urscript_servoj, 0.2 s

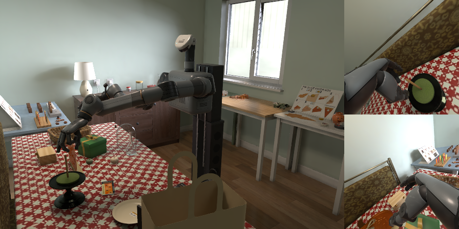R joints 11 46 -14 122 6 -67 116, 634 -286 308, 69 43 -58, 53 -85 0, 84, tips 17 -4 124, 28 96 125, 6 97 124, -17 97 121. L joints 89 36 -96 56 64 -55 70, 816 186 257, 7 10 -99, -95 -29 -10, 45, tips 16 -24 124, 29 -101 125, 6 -70 125, -13 -40 67. Torso joints 667. Base. Camera 993 1343 715, -50 -82 -27, -85 52 1
servoj([0.1905, 0.7978, -0.2523, 2.1233, 0.1016, -1.1781, 2.0217]) # right
rq_move(33) # right
set_thumb([0.017, -0.004, 0.124]) # right
set_index([0.028, 0.096, 0.125]) # right
set_middle([0.006, 0.097, 0.124]) # right
set_ring([-0.017, 0.097, 0.121]) # right
servoj([1.5467, 0.6268, -1.6840, 0.9734, 1.1091, -0.9651, 1.2137]) # left
rq_move(135) # left
set_thumb([0.016, -0.024, 0.124]) # left
set_index([0.029, -0.101, 0.125]) # left
set_middle([0.006, -0.070, 0.125]) # left
set_ring([-0.013, -0.040, 0.067]) # left
set_torso([0.667])
set_base([0.000, 0.000, 0.0000])

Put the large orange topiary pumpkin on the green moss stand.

servoj([0.1926, 0.7982, -0.2524, 2.1229, 0.1033, -1.1800, 2.0212]) # right
set_thumb([0.017, -0.003, 0.124]) # right
servoj([1.5715, 0.6374, -1.6828, 0.9812, 1.1349, -0.9829, 1.1953]) # left
rq_move(134) # left
set_index([0.029, -0.101, 0.124]) # left
set_middle([0.006, -0.070, 0.124]) # left
set_base([0.000, 0.000, -0.0002])
